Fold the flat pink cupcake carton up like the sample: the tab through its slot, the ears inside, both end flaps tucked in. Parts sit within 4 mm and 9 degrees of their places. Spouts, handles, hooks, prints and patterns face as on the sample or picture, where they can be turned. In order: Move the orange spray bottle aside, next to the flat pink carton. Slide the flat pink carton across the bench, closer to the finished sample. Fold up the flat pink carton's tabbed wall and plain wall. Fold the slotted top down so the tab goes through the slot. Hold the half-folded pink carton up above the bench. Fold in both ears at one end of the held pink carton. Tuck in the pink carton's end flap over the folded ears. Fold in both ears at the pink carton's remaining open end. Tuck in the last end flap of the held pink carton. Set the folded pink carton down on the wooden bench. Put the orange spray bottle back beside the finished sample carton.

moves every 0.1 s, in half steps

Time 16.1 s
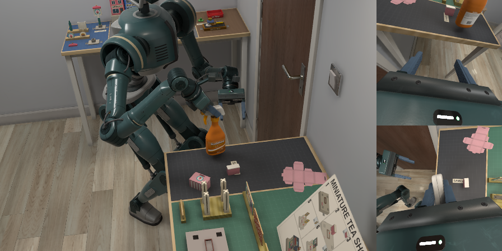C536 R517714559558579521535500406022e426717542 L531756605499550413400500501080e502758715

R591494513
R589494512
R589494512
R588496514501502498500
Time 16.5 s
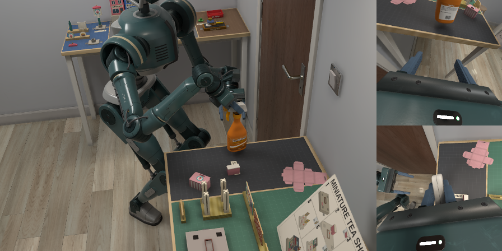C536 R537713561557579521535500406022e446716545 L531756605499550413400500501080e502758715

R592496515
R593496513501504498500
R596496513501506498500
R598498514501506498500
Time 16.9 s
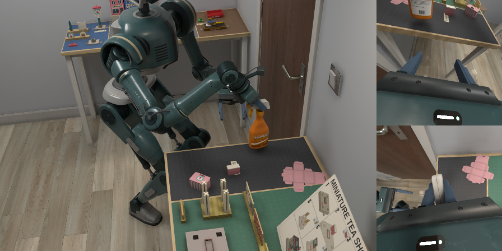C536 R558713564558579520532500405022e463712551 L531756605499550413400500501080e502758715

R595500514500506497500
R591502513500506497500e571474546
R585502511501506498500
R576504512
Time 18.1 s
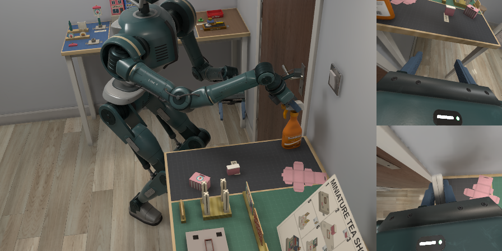C536 R587720568559579517527500404022e484703566 L531756605499550413400500501080e502758715

R500502500500500500533
hold
hold
hold
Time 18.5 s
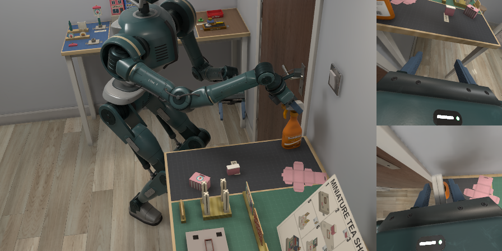C536 R587720568560579517527500404049e484703566 L531756605499550413400500501080e502758715

hold
hold
R493492499
R483478496
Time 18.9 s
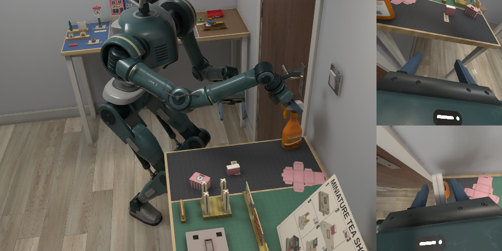C536 R586719568559579517527500404055e484704566 L531756605499550413400500501080e502758715

R471460488
R459440481
R455440467
R462456452500502500500
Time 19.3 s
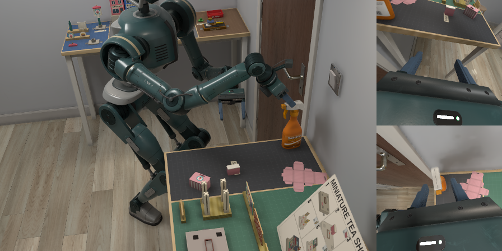C536 R577707562560578516527500404055e479701560 L531756605499550413400500501080e502758715

R473482436501510498500
R483510421501520496500e475512479
R493530415500530494460e474522484
R499540421500534494460e476524488
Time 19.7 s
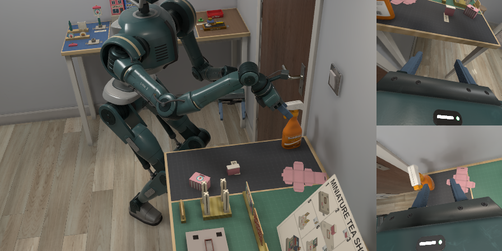C536 R574710545564576506509499400047e474703555 L531756605499550413400500501080e502758715

R504544436498534493460e481528495
R511552449498534493460
R518564460500534494467
R520572467500534494500
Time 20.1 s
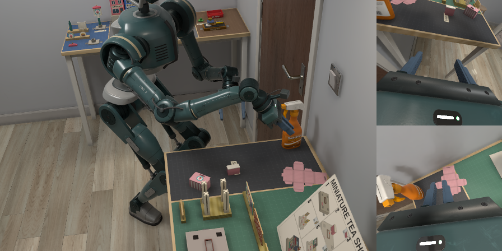C536 R577723534567573488483499401011e471709555 L531756605499550413400500501080e502758715

R522578471500532494500
R521580475500530494500
R518582481500526494500
R516582487498520496500
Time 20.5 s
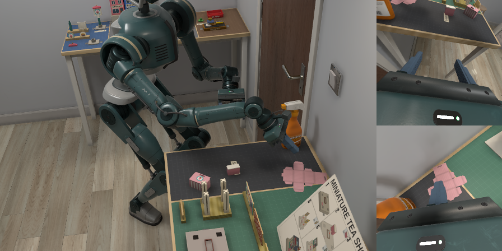C536 R581741529566571474463500407000e472715560 L531756605499550413400500501080e502758715

R512572489498514496500
R508558494500510497500
R505536497
R503514500
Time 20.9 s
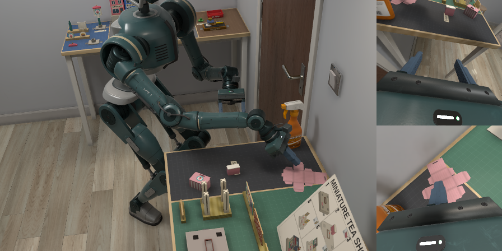C536 R583752528565569470457500409000e474719563 L531756605499550413400500501080e502758715

hold
hold
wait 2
R498514499
R497528497
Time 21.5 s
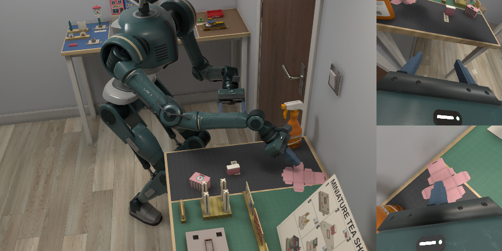C536 R583753528565569470458500409000e474719564 L531756605499550413400500501080e502758715

R497534497
R500528497
R500524497
R500518500500502500500
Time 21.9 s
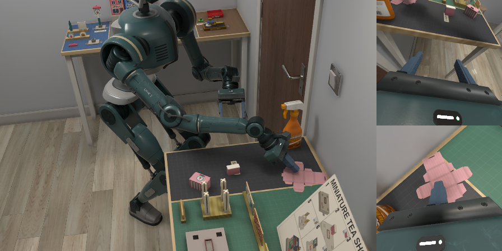C536 R582759527565570470458500409000e474721565 L531756605499550413400500501080e502758715

R500512500
R502508501
hold
hold
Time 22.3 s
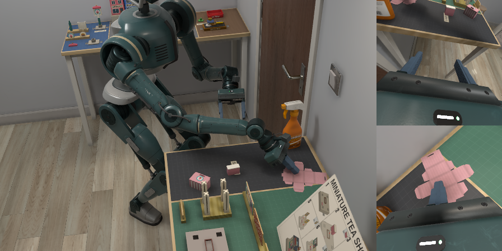C536 R582761527565569469457500410000e474721565 L531756605499550413400500501080e502758715

hold
hold
R498506499
R498510499
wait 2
R497512503
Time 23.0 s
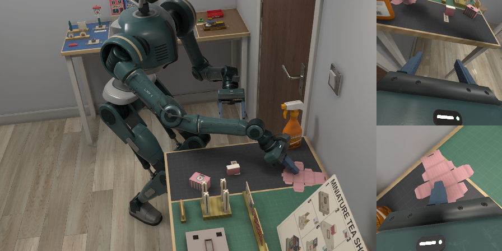C536 R582761527566569469457500410000e474721565 L531756605499550413400500501080e502758715

R495512506500500503500
R488514508502500504500
R483514511502500507500
R473514519504500508500
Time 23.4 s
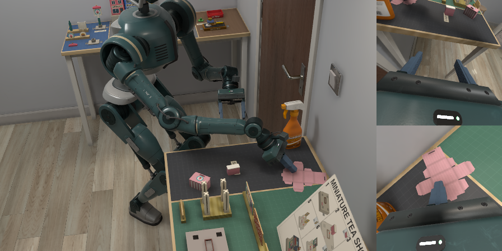C536 R580761530564570469457500410000e472723565 L531756605499550413400500501080e502758715

R464514527505500512500
R456514536507500514500
R452514541507500514500
R450516541507500516500
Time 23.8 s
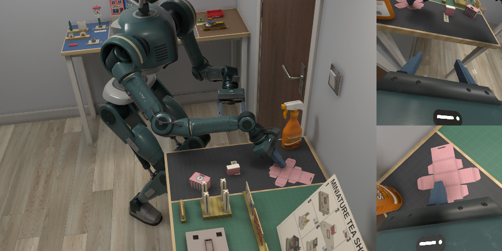C536 R571761537559576472457500410000e465727562 L530756605499550413400500501080e502758715

R450516541507500516500
R448516543507500516500
R447516542508498515500
R447516542508498515500
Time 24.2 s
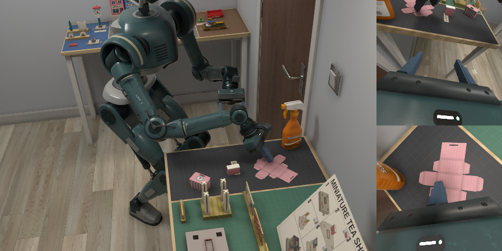C536 R561761546552582475457500410000e459730560 L531756605499550413400500501080e502758715

R447516542507500516500
R447516542507500516500
R447516542507500516500
R445516540506500515500
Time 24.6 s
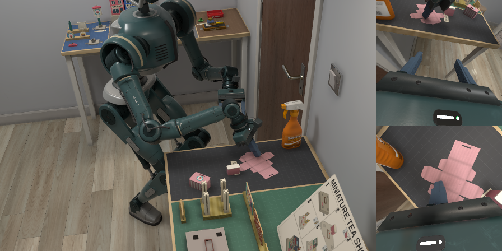C536 R550762554545587478457500410000e453732558 L531756605499550413400500501080e502758715

R447516539505500512500
R444516539
R444514539
R444514539
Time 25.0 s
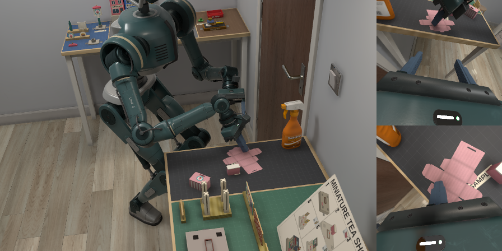C536 R539762562543588479457500410000e446734557 L531756605499550413400500501080e502758715

R447514539
R455514532
R467514524
R481514513
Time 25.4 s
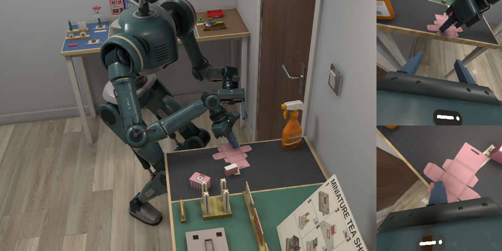C536 R532762568543588479457500410000e440736556 L531756605499550413400500501080e502758715

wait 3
R495514503
hold
hold
R497500503
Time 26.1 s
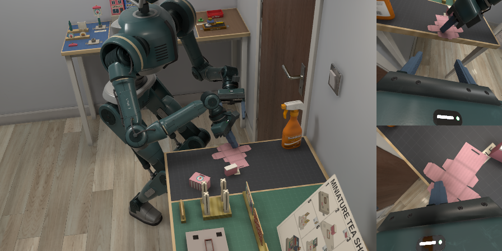C536 R532762568542588480457500410000e440736556 L531756605499550413400500501080e502758715

R498490499502498504540
R499488489502490501540
R495492481500484500540
R494498476500480500540
